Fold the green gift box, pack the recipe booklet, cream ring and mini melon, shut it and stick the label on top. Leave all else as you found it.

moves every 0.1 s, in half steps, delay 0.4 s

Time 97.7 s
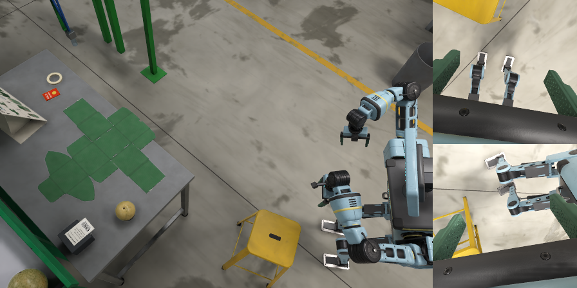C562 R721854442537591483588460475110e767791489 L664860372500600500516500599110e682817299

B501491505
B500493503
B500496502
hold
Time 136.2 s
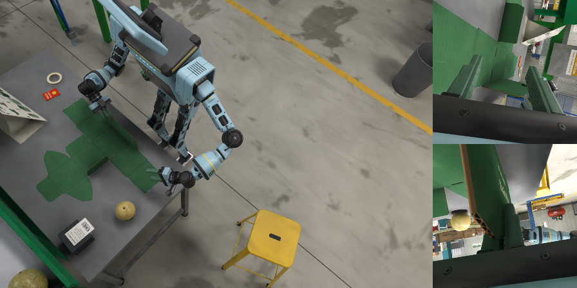C562 R389883482558560445568500573003e378884579 L450882401409532525474406524058e553843438

R490490510490502490500 L549574532506502504500e502542540
L531546521e499530528
R498500502496500494500 L510518508502500500500
hold
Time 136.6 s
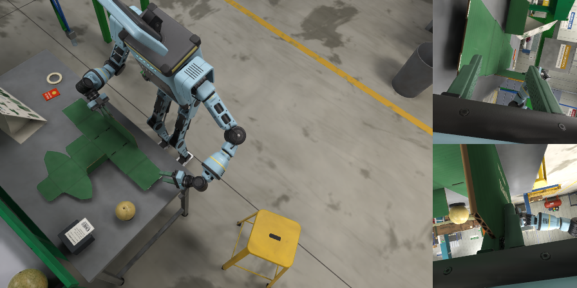C562 R387881485563553443568500574003e378884581 L464888402407525528480404519058e557848445

L498502500
hold
hold
L498500500
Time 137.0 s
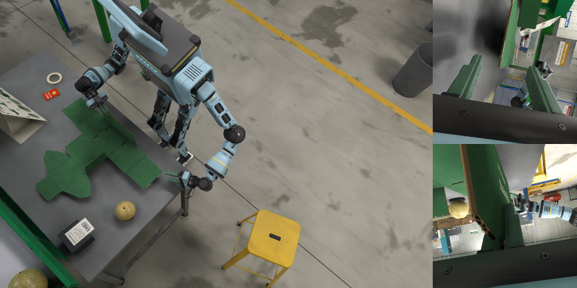C562 R385879486564550441568500573003e378884583 L470896406407522529482403517058e557854451

hold
L498500500
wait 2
L470506509
L443514518
L431516521
L437514520
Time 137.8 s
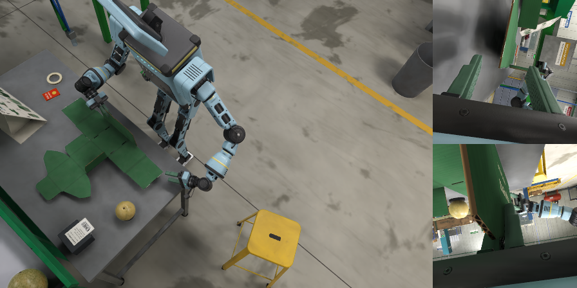C562 R385879486564550441568500573003e378884583 L470897406407523529482403517058e557854451

L461508513
L486504505
hold
L500500500500500500460
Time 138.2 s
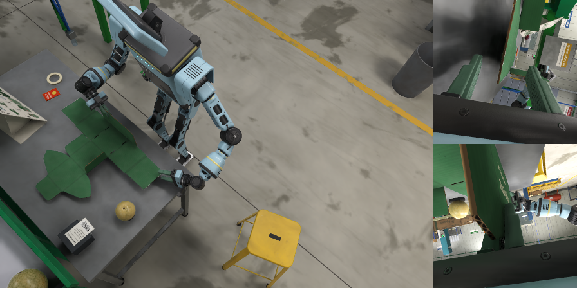C562 R385879486564550441568500573003e378884583 L458899409407522529482403517058e553858451

L500500498500500500460
L500500498500500500460
L500500500500500500460
L500500502500500500472
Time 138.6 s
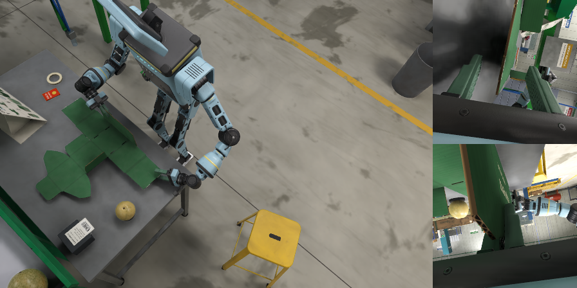C562 R385879486564550441568500573003e378884583 L455900411407523529482403517058e551860451

hold
hold
hold
hold
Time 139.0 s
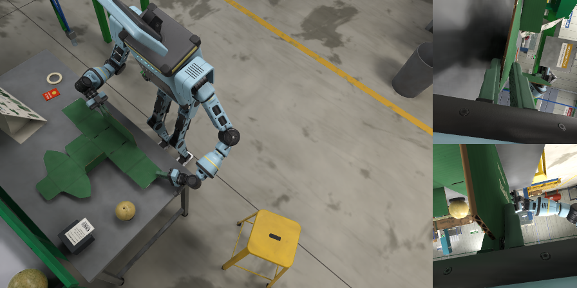C562 R385879486564550441568500573003e378884583 L455900410407522529482403517007e551860451

hold
L502502496498500498506
hold
hold
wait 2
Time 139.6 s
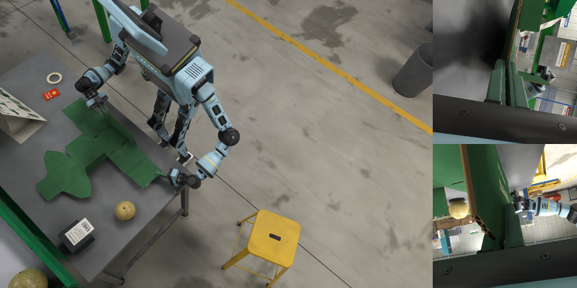C562 R386880486564550441568500573003e378884583 L455900411407521530483403516003e551861451

hold
R504504496500500498500 L500496498494498492500
R506508492502500502500 L498490500489498486500
R508508492504500504500 L498486502485500483500
R510508492504500504500 L496488504485500483500e523458481
R510508492504500504500 L496488504487500483500
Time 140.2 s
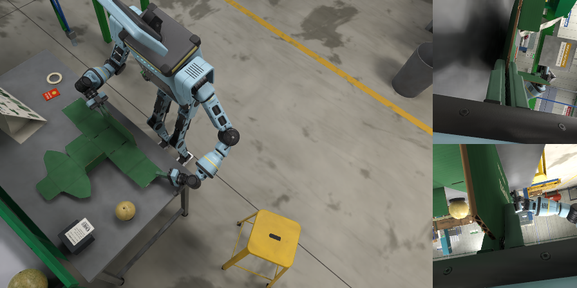C562 R386880486563550441568500573003e378884583 L455900411407522530482403517003e551861451

R508506492504500504500 L494488506487500485500
R508508492506500506500 L492488508487500485500
R508508492506500506500 L492488508487502485500
L492490508487502485500
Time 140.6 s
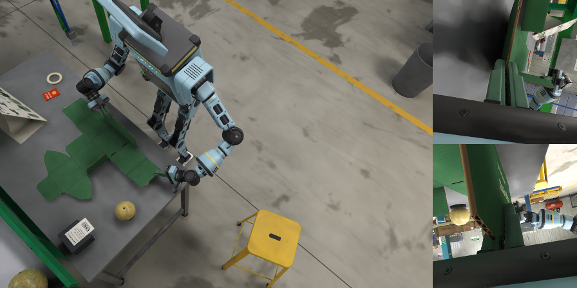C562 R387882484561555443568500573003e378884581 L454897411410536526471408527003e555854448

L492492510487502485500
L492490510487502485500
L490490510489502486500
L490492510489500486500
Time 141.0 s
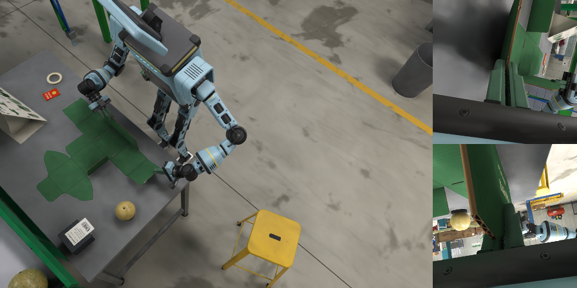C562 R389883483559560445568500573003e377884579 L453894412415548521461415536003e559845444

L488494512487500485500
L487496514487502483500
L485498515487502483500
L481496521483502477500
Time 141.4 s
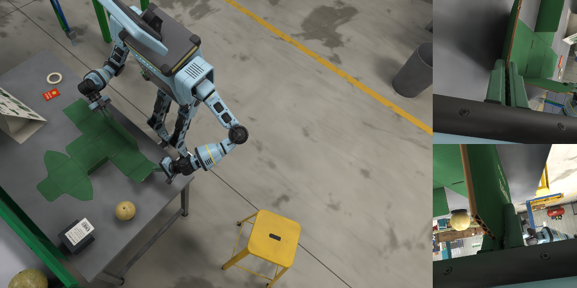C562 R389883483559560445568500573003e377883579 L451892414420557517454423543003e560837440

L475492527479502471500
L473494529477502469500
L473498529475500469500
L473500529475500469500
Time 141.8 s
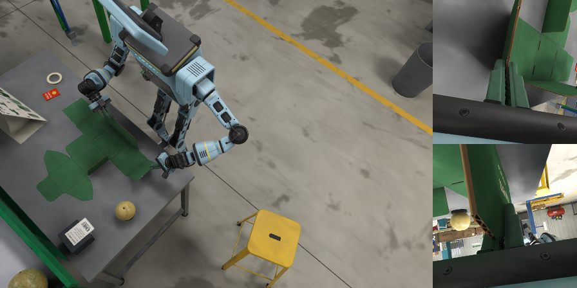C562 R389883483558560445568501573003e377883579 L449889416427568509445435552003e559830436

L473502529475500467506
L473504529475500467500
L473508529475500469500
L473510529475500467500
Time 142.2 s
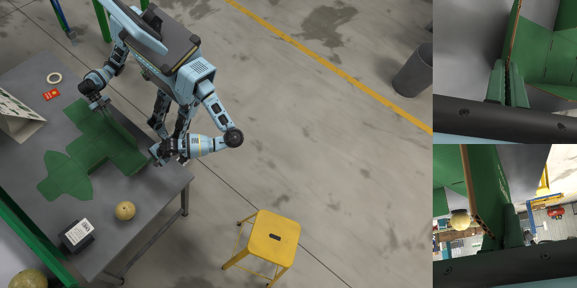C562 R389883483559559445568500573003e378884579 L444885421443582495434458562003e553835433

L475510525477500469500
L485512517485500479500
hold
hold
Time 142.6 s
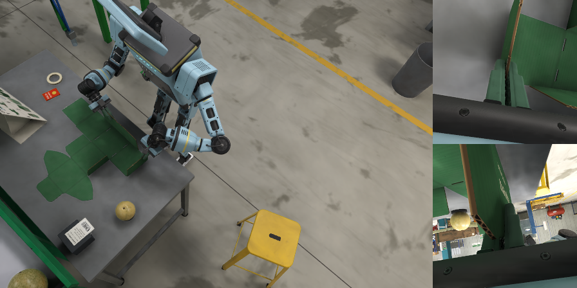C562 R389883483559559445568500573003e378884579 L438883426460589478428485568003e537848430

L502514500502500496500
hold
hold
L504514500502500496527
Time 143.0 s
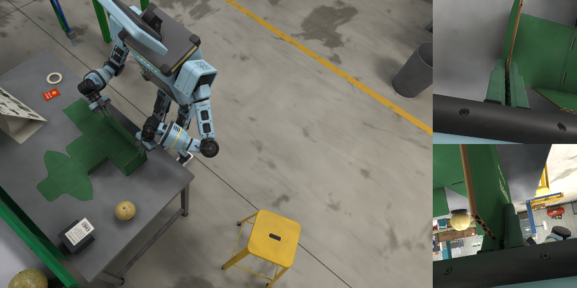C562 R389883483559559445568500573003e378884579 L435883429469590469427499568003e524854429

hold
hold
L498500500
L502494500502500500520
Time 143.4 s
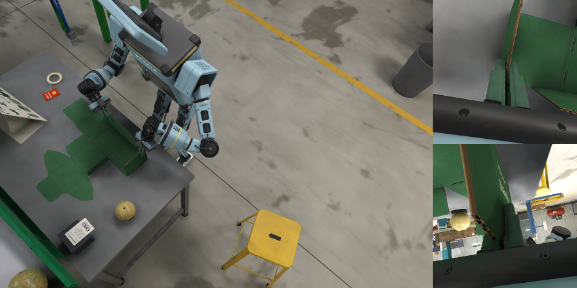C562 R389883483559559445568500573003e378884579 L435883429470590469427499568003e524854429

L518468503508500506500
L534442503512500512522
L528450505512498510500
L510478506508494502500
